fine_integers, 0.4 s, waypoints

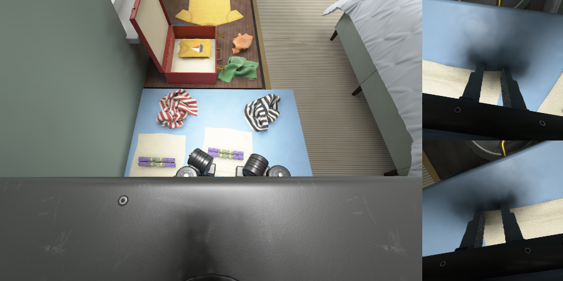R 273 -157 813, 1 0 -100, 12 99 0, 26. L 295 37 813, 1 0 -100, 13 99 0, 27. Base. Head 0 66. Camera 109 0 1618, 41 0 -91, 0 -100 0
27278,-15724,81315,1940,31283,-19,2602,29478,3722,81337,2051,31286,30,2655,0,0,0,-16,11528

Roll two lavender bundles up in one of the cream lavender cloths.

27386,-15284,81109,1940,31274,-34,1801,29437,3364,81215,2056,31365,20,1498,-8,0,1,-23,11528
